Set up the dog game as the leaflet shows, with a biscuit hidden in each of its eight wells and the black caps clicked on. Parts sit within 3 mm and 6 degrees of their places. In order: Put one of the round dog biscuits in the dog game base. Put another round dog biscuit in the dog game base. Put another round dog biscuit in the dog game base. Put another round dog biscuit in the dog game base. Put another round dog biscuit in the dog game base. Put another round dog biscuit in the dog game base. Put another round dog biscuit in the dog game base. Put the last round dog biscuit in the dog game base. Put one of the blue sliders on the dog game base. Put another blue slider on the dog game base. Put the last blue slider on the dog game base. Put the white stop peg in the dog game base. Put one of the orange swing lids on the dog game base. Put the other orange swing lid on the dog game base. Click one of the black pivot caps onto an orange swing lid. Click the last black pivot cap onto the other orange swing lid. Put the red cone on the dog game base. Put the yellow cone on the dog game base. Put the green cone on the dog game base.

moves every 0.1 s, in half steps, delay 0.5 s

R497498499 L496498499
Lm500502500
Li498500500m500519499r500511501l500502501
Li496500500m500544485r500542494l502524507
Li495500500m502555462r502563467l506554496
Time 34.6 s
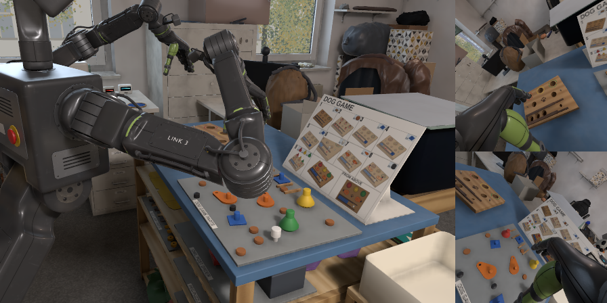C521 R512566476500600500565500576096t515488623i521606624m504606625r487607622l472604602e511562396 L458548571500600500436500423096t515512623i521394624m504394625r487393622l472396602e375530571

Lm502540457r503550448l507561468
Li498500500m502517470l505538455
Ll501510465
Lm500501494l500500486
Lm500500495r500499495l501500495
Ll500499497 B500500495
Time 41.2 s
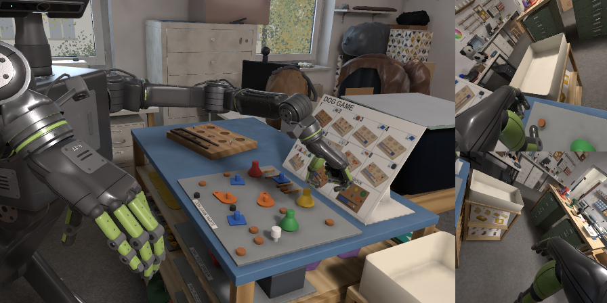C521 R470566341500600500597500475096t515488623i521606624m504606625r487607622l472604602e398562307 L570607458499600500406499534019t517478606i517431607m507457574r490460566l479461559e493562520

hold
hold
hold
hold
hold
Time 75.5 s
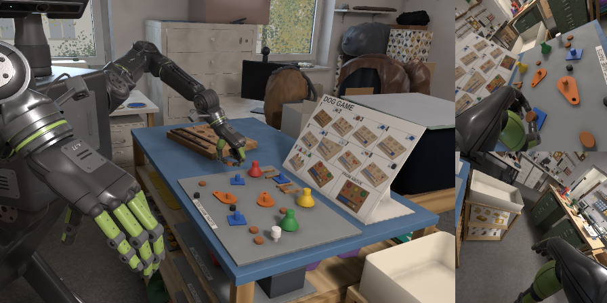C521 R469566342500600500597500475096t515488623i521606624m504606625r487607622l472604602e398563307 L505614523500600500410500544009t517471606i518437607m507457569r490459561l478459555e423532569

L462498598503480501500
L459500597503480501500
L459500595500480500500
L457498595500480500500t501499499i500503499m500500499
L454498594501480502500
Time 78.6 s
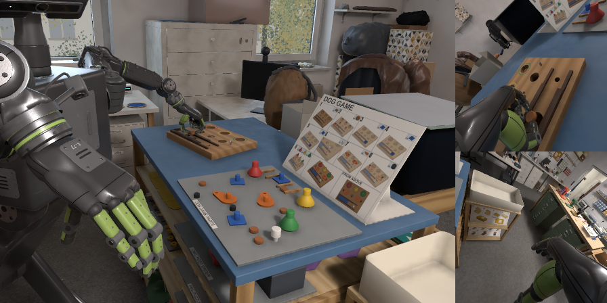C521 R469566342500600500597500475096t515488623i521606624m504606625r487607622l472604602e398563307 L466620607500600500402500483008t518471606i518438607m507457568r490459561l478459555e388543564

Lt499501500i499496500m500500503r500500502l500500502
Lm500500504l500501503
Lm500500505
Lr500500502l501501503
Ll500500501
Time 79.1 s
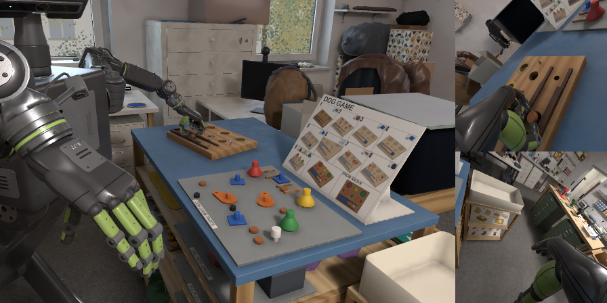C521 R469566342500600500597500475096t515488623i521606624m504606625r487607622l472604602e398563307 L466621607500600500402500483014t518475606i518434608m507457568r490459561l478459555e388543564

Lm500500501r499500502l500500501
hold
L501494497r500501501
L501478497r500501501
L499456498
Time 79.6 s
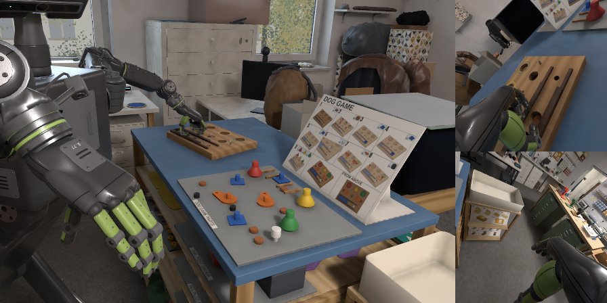C521 R469566342500600500597500475096t515488623i521606624m504606625r487607622l472604602e398563307 L466621607500600500402500483016t517475606i517431607m507457574r490459565l478461559e388543564

L499428498e493462490
L499404498e492456488
L501398497e491458486
L501408497500502500500e494464487
L501430497e500474492
L502454499
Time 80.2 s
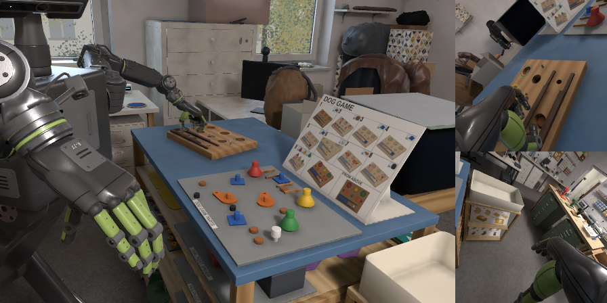C521 R469566342500600500597500475096t515488623i521606624m504606625r487607622l472604602e399563307 L466612608500600500402500483016t517475606i517431607m507457574r490460566l478461559e387538563

L502478499
hold
hold
hold
hold
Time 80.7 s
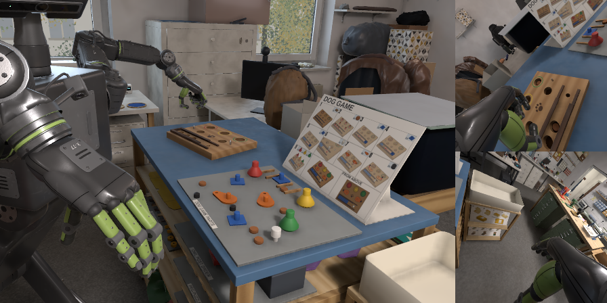C521 R469566342500600500597500475096t515488623i521606624m504606625r487607622l472604602e399563307 L466591607500600501401500483016t517475606i517431607m507457574r490460566l478461559e385529560

hold
L505502496499500503500
L512508490497502503500
L519518481497506505500e512518513
L530530474497510509500e519532519
L538538467496512514500e533536525
L546542460495514516500e542540527
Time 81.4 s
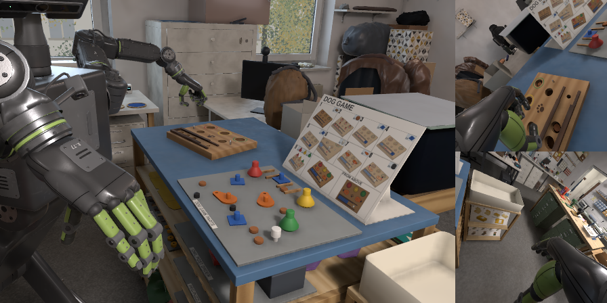C521 R469566342500600500597500475096t515488623i521606624m504606625r487607622l472604602e399563307 L467590607500600500401500483016t517475606i517431607m507457574r490460566l478461559e386529560

L557540455498516520500e553544527
L567536452504518520500e565544528
L577528451509518520500e575546525
L585518450515516520500e582548520
L596504445519512515500e593540515
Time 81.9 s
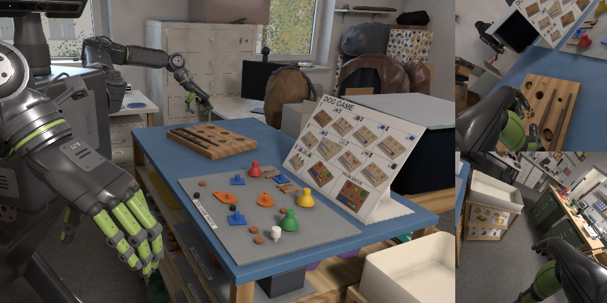C521 R469566342500600500597500475096t515488623i521606624m504606625r487607622l472604602e398563307 L475599600489599496401489493016t517475606i517431607m507457574r490460566l478461559e393537565

L608494424518506509500e601528508
L616492390511502503500e609518499
L619494360503500497500e610510491
L612494341500500492500
L600488332499500490500
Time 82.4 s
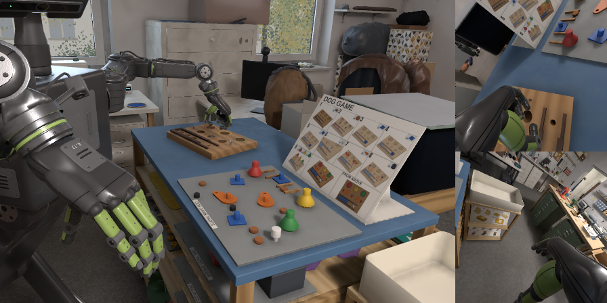C521 R469566342500600500597500475096t515488623i521606624m504606625r487607622l472604602e398563307 L496606587472596508404471506016t517475606i517431607m507457574r490460566l478461559e414549571

L585484331498500488500
Re500500500 L571480331496500487500e596496459
L553478335495500485500e588490453
L540474341495500483500e579492452
L526478349493500483500e574494448
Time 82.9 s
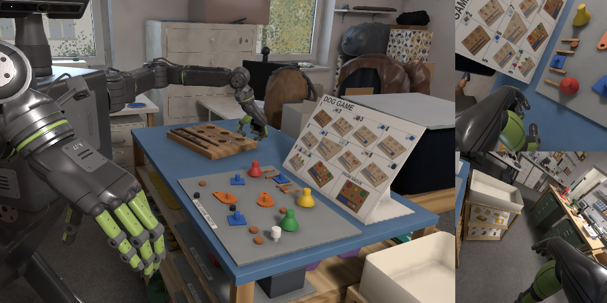C521 R470566342500600500597500475096t515488623i521606624m504606625r487607622l472604602e399563307 L528604550474596512404474505016t517475606i517431607m507457574r490460566l478461559e445553568

L517476361491502484500e564490449
L509478376491502486500
L502480394492502488500
L495484411493502490500
L495484430493502492500e528494468
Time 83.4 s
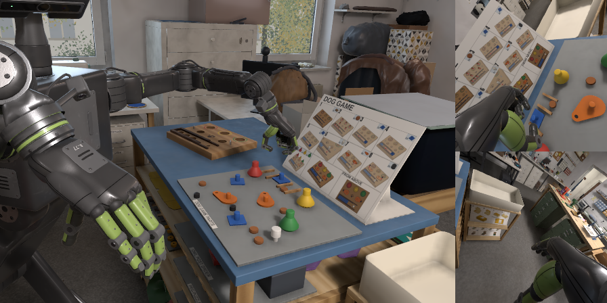C521 R470566341500600500597500475096t515488623i521606624m504606625r487607622l472604602e399563307 L543599505488599508401488506016t517475606i517431607m507457574r490460566l478461559e469551555

L493488452494502495500e518488478
L496492474
L497498490497500499500
hold
hold
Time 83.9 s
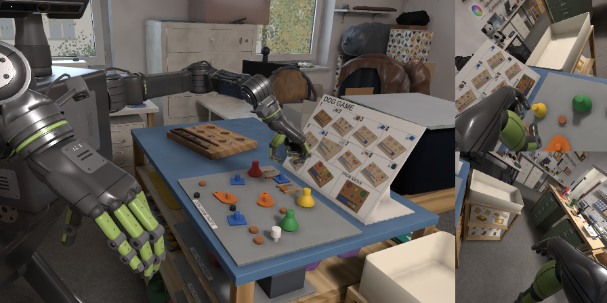C521 R470566341500600500597500475096t515488623i521606624m504606625r487607622l472604602e398563307 L545594476499600502400499509016t517475606i517431607m507457574r490460566l478461559e481550543

hold
hold
hold
L497498503
L495498504
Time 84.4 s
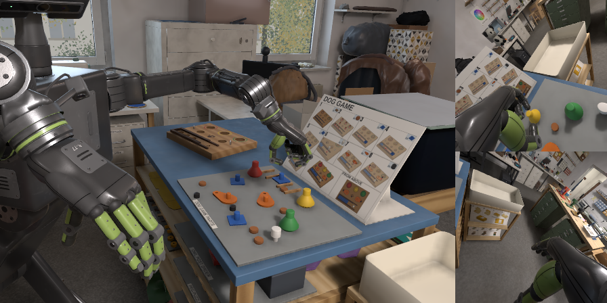C521 R470566341500600500597500475096t515488623i521606624m504606625r487607622l472604602e398563307 L545594472500600500400500509016t517475606i517431607m507457574r490460566l478461559e482549542

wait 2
L499500503t500501500i500499500
L499516503t500502500i500498500
L498536501
L496564501
L498582501
L499588503
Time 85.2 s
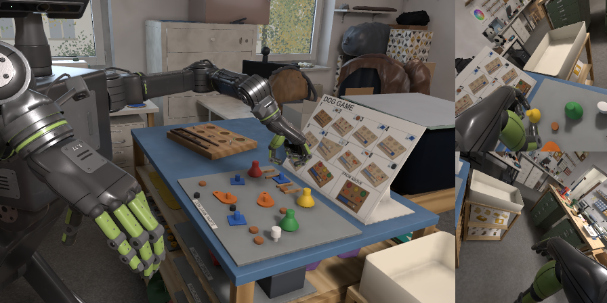C521 R470566341500600500597500475096t515488623i521606624m504606625r487607622l472604602e398563307 L544594473500600500400500509016t517475606i517431607m507457574r490460566l478461559e481549542

L499580503
L498560501e503518495
L498536501
L498516501
hold
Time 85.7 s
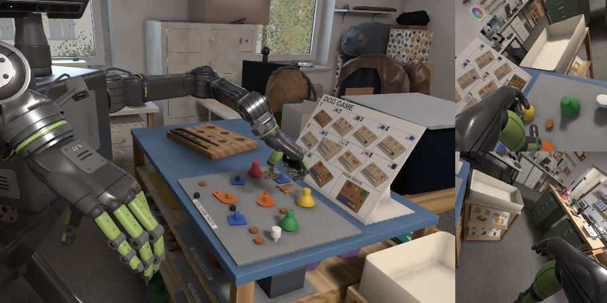C521 R470566341500600500597500475096t515488623i521606624m504606625r487607622l472604602e398563307 L544610473500600500400500509019t517477606i517429608m507457574r490460566l478461559e482556542

hold
hold
hold
L501516502
L501532502
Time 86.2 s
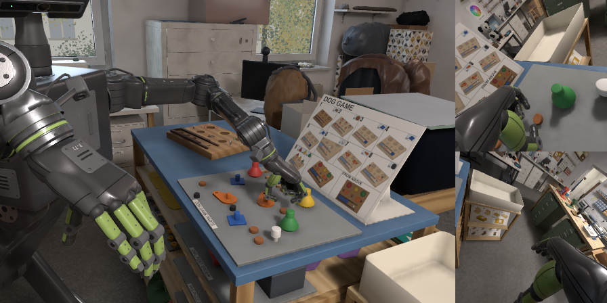C521 R470566341500600500597500475096t515488623i521606624m504606625r487607622l472604602e398563307 L544622473500600500400500509019t517477606i517429608m507457574r490460566l478461559e482559541

L500536500
L500528500
L498514501
hold
hold
Lt500495500i500505500
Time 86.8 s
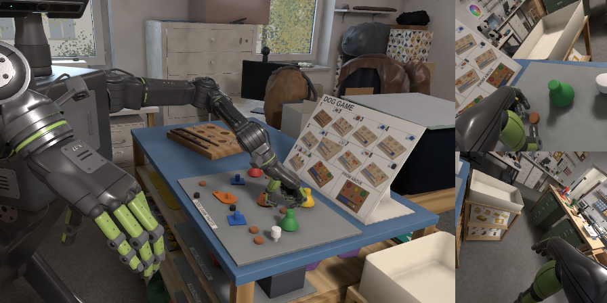C521 R470566341500600500597500475096t515488623i521606624m504606625r487607622l472604602e398563307 L544627473500600500400500509019t517477606i517429608m507457574r490460566l478461559e482562540

hold
Li500505500
Li500505500
Lt500499500i500505500
Lt500501500i500501500
Lt500500499i500501499m500500499r500500499l501500499
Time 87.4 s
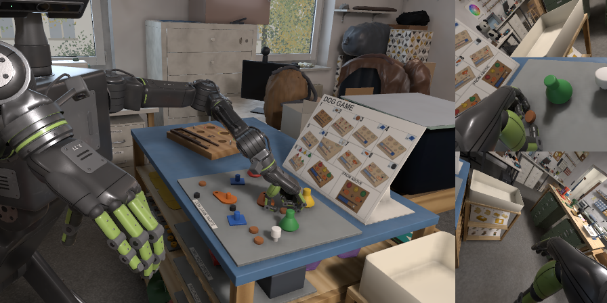C521 R470566341500600500597500475096t515488623i521606624m504606625r487607622l472604602e398563307 L544629473500600500400500509017t517476606i517430607m507457574r490460566l478461559e482563540

Lm500500497r500500497l501500498
Lt500497499i500503499l501500497
Lm500500497r500500497
Lm500500497r500499498l500499498
Lr500499498
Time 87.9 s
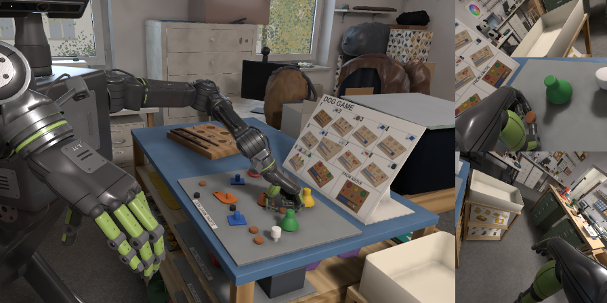C521 R470566341500600500597500475096t515488623i521606624m504606625r487607622l472604602e398563307 L544629473500600500400500509011t517473607i518436608m507457574r490460566l478461559e482563540

hold
L499494503r500499499
L499478503
L497456503
L490430516500496500500
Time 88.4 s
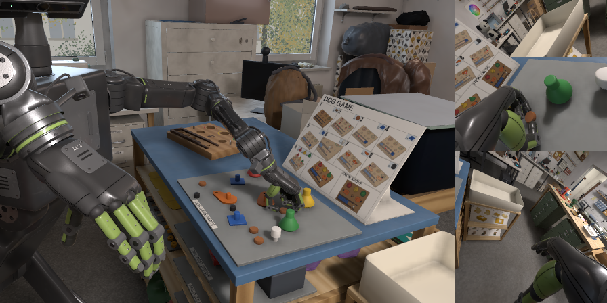C521 R470566341500600500597500475096t515488623i521606624m504606625r487607622l472604602e398563307 L544629473500600500400500509009t517471606i518437608m507457569r490459562l479460555e482563540

L484418535500492500500
L470440564500486500500e462468546
L459470588501480502500
L453490599501478502500
L454496600500478500500
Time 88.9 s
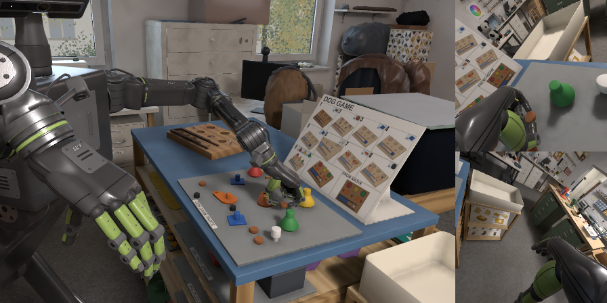C521 R470567341500600500597500475096t515488623i521606624m504606625r487607622l472604602e398563307 L544621474500600500400500508009t517471606i518437607m507457569r490459561l479460555e481559542

L454500600500478500500
L454500600500478500500
L454498600501478502500
L453498599501478502500
L453498599502478499500
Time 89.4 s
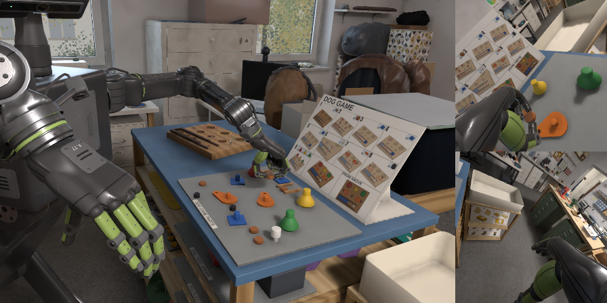C521 R470566341500600500597500475096t515488623i521606624m504606625r487607622l472604602e398563307 L533612497500600500400500490009t517471606i518437607m507457569r490459561l479460555e465555558

L455498598502478499500
L456498600500478500500
L454498600501478502500e414494514
L453498599501478502500e415498510
L453498599500478500500
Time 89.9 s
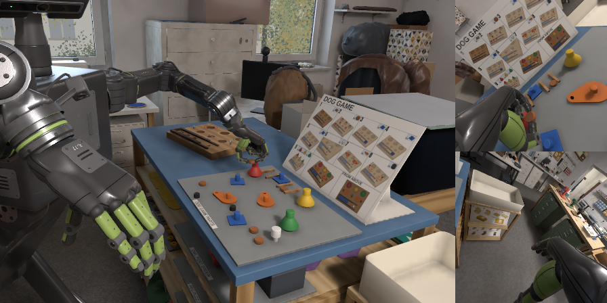C521 R470566341500600500597500475096t515488623i521606624m504606625r487607622l472604602e399563307 L521612525500600500405500469009t517471606i518437607m507457569r490459561l479460555e441553569

L456498600500478500500
L455500598500478500500
L455498598500476500500
L453498599502478499500e449498491
L455498598502478499500e455500491
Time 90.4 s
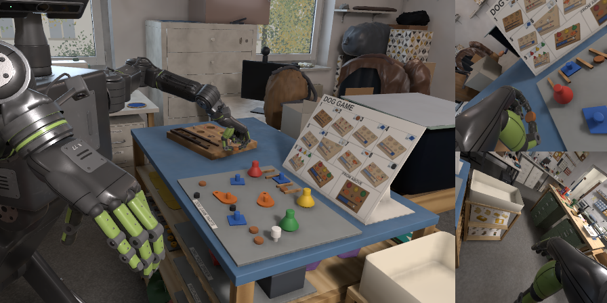C521 R470566342500600500597500475096t515488623i521606624m504606625r487607622l472604602e399563307 L509612549500600500412500452009t517471606i518437607m507457569r490459561l479460555e422552572

L455498598500478500500e463498491
L456498600501478502500e470498493
L455498598500478500500
L455498598502478499500
L455498598503478501500t501499500i500503499
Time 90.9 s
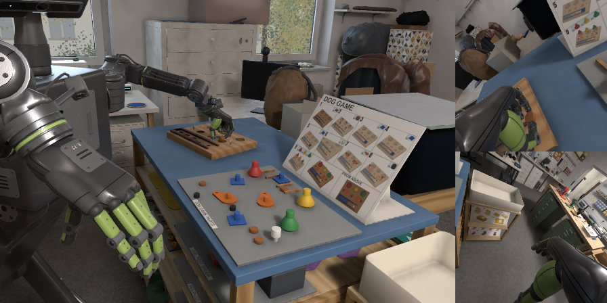C521 R469566342500600500597500475096t515488623i521606624m504606625r487607622l472604602e398562307 L495612580500600500426500433009t517471606i518437607m507457569r490459561l479460555e402550570

L457496597500476500500
L457498597500476500500e500506500
L457506591502480499500e505514503
L464512580502482499500
L478520549502488499500
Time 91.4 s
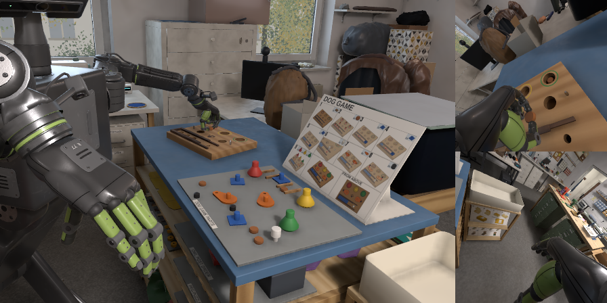C521 R469566342500600500597500475096t515488623i521606624m504606625r487607622l472604602e398563307 L482612607499600500442500419008t517471606i518437607m507457569r490459561l479460555e396549568

L493526519
L499516503
hold
hold
hold
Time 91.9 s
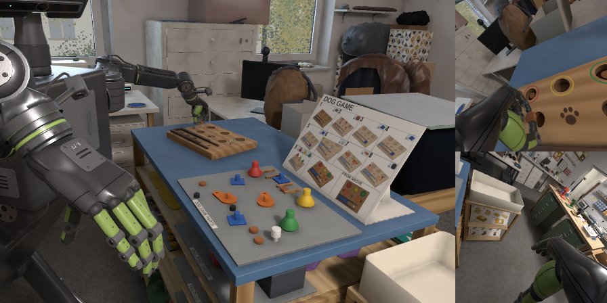C521 R469566342500600500597500475096t515488623i521606624m504606625r487607622l472604602e398563307 L472615630500600500457500410008t518471606i518438607m507457569r490459561l479460555e398551569

hold
L501498496
L503498495
hold
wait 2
L501512497
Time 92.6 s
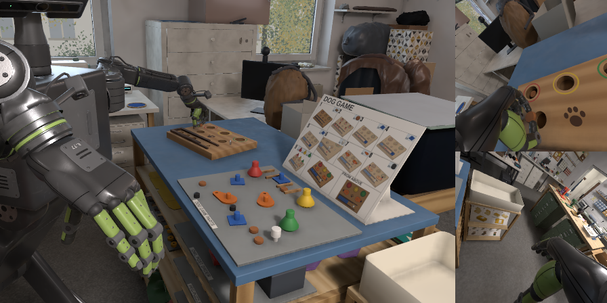C521 R469566342500600500597500475096t515488623i521606624m504606625r487607622l472604602e399563307 L472618630500600500457500410008t518471606i518438607m507457569r490459561l479460555e398551569

L504524499
L504526499500498500500
L502520499
L501510497500500500500i500501500
Lt500501500i500499500
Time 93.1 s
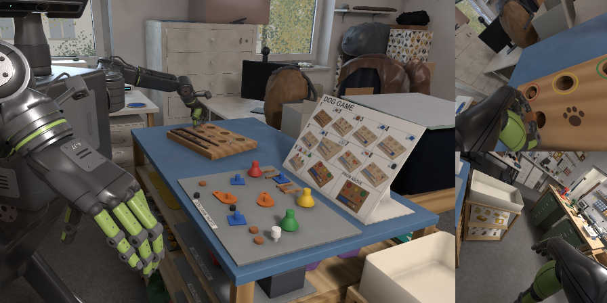C521 R469566342500600500597500475096t515488623i521606624m504606625r487607622l472604602e399563307 L472619630500600500457500410008t518471606i518438607m507457569r490459561l479460555e399551569

Lt500504500i500497500
Lt500506502i500495500
Lt499504500
Lt499501500i499497500m500500502r500500502l500500502
Li499498500m500500504r500501503
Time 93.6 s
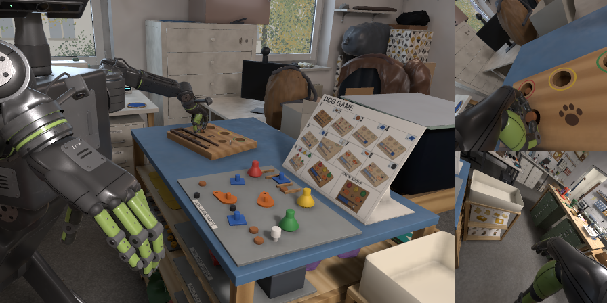C521 R469566342500600500597500475096t515488623i521606624m504606625r487607622l472604602e399563307 L473624630500600500458500409009t518471606i518437608m507457569r490459561l479460555e400552569

Lm500500504
Lm500500503r500501503l500500502
Lr500500502
Lm500500501r500500502
Ll500501501
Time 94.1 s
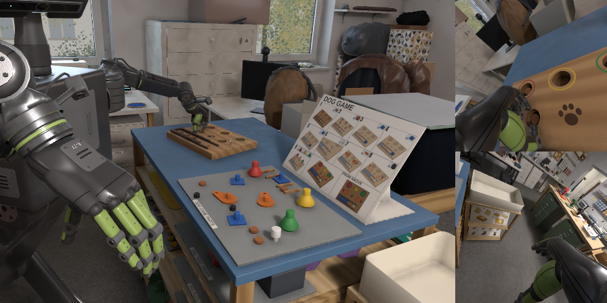C521 R469566342500600500597500475096t515488623i521606624m504606625r487607622l472604602e399563307 L473624630500600500457500409016t517476607i517432608m507457571r490459563l478460557e400552569

L499494498t500502500i500498500
L499478498
L504460492l501501500
L520450469500504500500
L536452441500508500500
L546468420500512500500
L552488410501512502500e507500502
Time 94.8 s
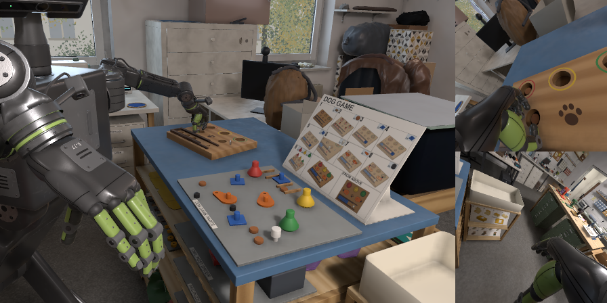C521 R469566342500600500597500475096t515488623i521606624m504606625r487607622l472604602e399563307 L472623630500600500458500409018t517476607i517430608m507457574r490460566l478461559e400552569

L555496407499512503500e514506504
L557498407498514501500
L557500407500514500500
L555500407500512500500
L555498407500512500500
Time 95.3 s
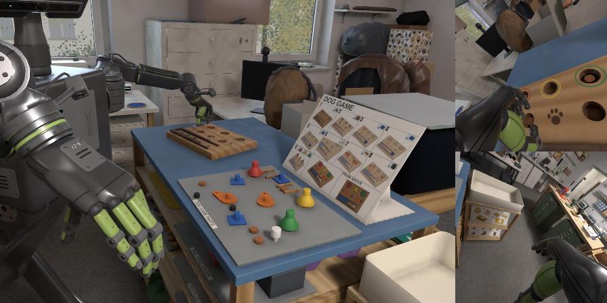C521 R469566342500600500597500475096t515488623i521606624m504606625r487607622l472604602e399563307 L480613616500600500452500412019t517477607i517429608m507457574r490460566l479461559e399549569

L553498408500514500500
L553498408498514501500
L555498407498512501500
L555498407500512500500
L553500410500514500500
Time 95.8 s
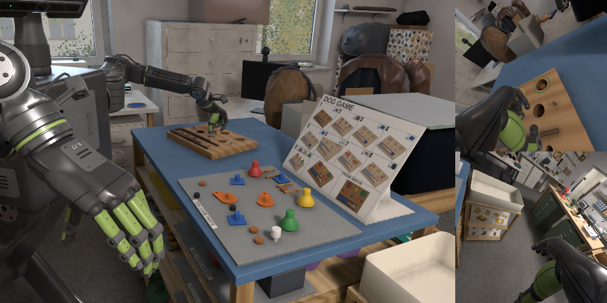C521 R469566342500600500597500475096t515488623i521606624m504606625r487607622l472604602e399563307 L496613591500600501442500419019t517477607i517429608m507457574r490460566l479461559e408550571

L553498410500514500500
L555498407500512500500
L553498408500512500500
L553498410500514500500
L553498410500514500500
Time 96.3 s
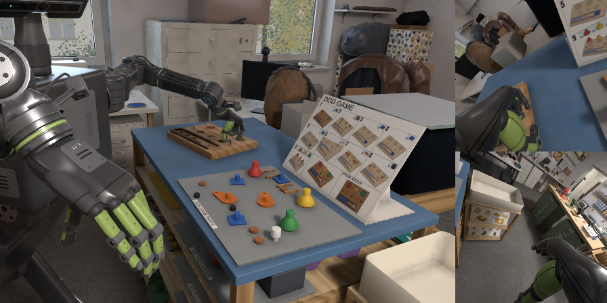C521 R469566342500600500597500475096t515488623i521606624m504606625r487607622l472604602e398563307 L511613566500600500432500427019t517477607i517429608m507457574r490460566l479461559e424551572

L553498408500512500500
L551498409500512500500
Re500498500 L551498409500512500500e579502458
L553498410497512499500e577498453
L552500412499512498500
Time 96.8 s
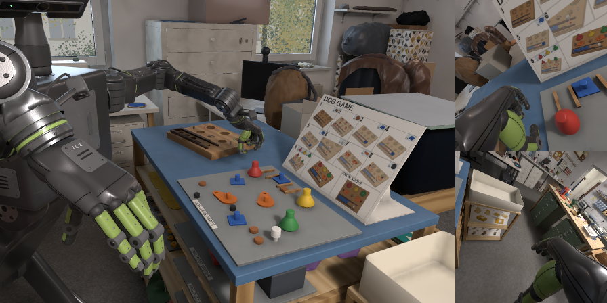C521 R470566342500600500597500475096t515488623i521606624m504606625r487607622l472604602e398563307 L527613541500600501423500436019t517477607i517429608m507457574r490460566l479461559e447554567

L544516421500512500500
L536530434500510500500
L518536465
L503532491499502498500
L497518503
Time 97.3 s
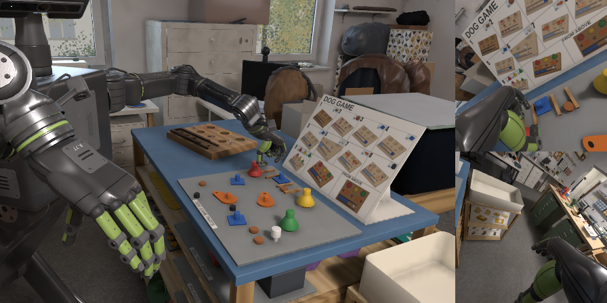C521 R470566341500600500597500475096t515488623i521606624m504606625r487607622l472604602e398563307 L542613516500600500416500445019t517477607i517429608m507457574r490460566l479461559e469555555

hold
L498498501
hold
hold
hold
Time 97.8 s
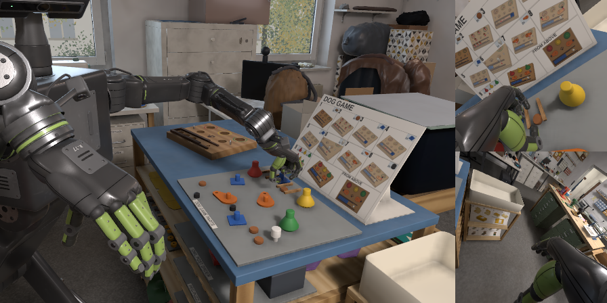C521 R470566341500600500597500475096t515488623i521606624m504606625r487607622l472604602e398562307 L548621504499600501413500450019t517477607i517429608m507457574r490460566l479461559e476559548

hold
L497498503
hold
hold
hold
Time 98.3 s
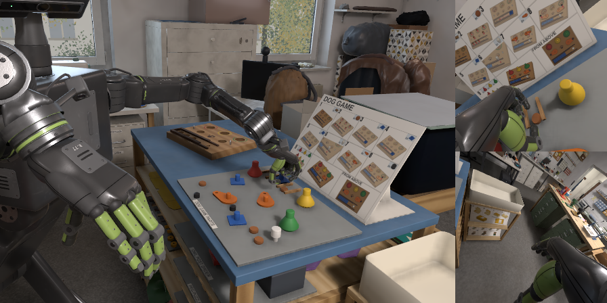C521 R470566341500600500597500475096t515488623i521606624m504606625r487607622l472604602e398562307 L548621504500600500413500450019t517477607i517429608m507457574r490460566l479461559e476559548

L501516504
L502534506
L501536504
L501526502
L498514501
hold
